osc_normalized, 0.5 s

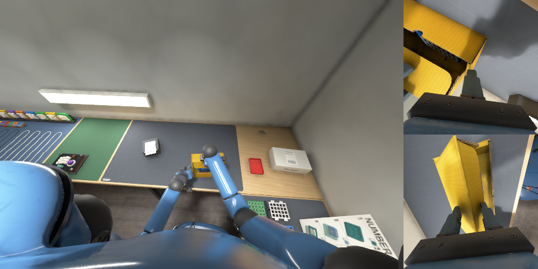R 507 44 145, 26 6 -96, -95 -19 -26, 46. L 470 153 87, 75 -11 -65, -18 92 -35, 0. Base. Camera 101 13 925, 62 10 -78, 16 -99 0

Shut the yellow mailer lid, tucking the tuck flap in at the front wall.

[-0.067, -0.013, -0.177, 0.045, -0.242, 0.009, 0.03, 0.000, 0.000, 0.000, 0.000, 0.000, 0.000, 1.00, 0.000, 0.000, 0.000]
